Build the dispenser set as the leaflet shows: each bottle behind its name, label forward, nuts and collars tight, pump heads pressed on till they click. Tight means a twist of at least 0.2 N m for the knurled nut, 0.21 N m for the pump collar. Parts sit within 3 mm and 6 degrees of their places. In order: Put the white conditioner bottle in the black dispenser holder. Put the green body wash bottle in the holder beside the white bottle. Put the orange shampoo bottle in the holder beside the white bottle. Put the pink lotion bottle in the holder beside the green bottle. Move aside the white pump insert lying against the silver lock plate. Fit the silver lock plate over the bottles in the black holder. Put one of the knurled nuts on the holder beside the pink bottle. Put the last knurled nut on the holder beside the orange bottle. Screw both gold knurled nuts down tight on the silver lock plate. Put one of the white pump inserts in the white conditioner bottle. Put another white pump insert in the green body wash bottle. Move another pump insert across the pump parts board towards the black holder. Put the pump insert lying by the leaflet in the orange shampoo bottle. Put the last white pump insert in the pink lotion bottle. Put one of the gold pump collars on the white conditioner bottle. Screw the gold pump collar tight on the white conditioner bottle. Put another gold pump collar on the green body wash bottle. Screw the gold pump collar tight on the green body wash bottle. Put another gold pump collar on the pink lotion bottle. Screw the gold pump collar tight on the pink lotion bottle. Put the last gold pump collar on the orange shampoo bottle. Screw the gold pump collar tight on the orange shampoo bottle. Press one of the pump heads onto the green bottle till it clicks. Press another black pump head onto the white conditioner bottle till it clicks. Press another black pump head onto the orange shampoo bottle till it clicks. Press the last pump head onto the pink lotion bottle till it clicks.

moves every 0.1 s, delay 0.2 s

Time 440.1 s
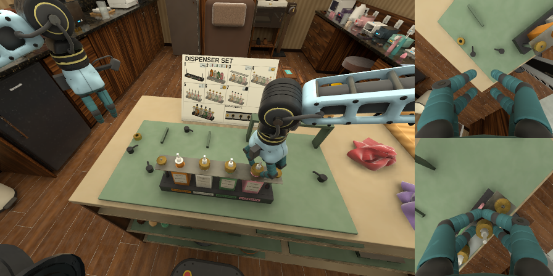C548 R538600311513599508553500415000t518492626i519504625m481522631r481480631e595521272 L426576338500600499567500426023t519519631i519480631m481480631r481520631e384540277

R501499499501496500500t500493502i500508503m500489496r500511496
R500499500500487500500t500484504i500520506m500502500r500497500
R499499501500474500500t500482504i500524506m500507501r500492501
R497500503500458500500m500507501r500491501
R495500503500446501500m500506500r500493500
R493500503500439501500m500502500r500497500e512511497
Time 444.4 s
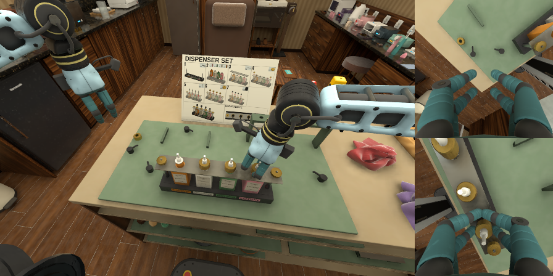C548 R530600311487599509558500582000t518491627i519503624m481521631r481479631e604532271 L426576338500600499567500426023t519519631i519480631m481480631r481520631e384540277

R501500499
hold
hold
R501499499501501500500t500506497i500491495m500470486r500530486
R501499499501502500500m500470485r500531485
Ri500491495
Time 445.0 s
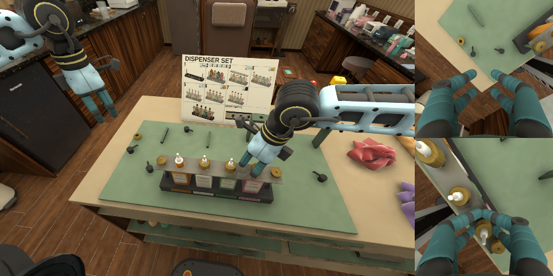C548 R530600311488599510564500577000t518491626i519503624m481521631r481479631e604532271 L426576338500600499567500426023t519519631i519480631m481480631r481520631e384540277

R501499499t500506497
R501499499500504500500
R502499500500508500500
R502499500500512500500
R502499500500514500500
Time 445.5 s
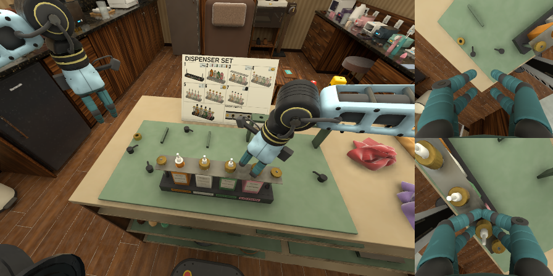C548 R531600311489599511568500573000t518491626i519503624m481521631r481479631e604532271 L426576338500600499567500426023t519519631i519480631m481480631r481520631e384540277

R502499500500514500500
R502499500501514500500
R502499500501515500500
R502500500500515500500
R502500500500515500500
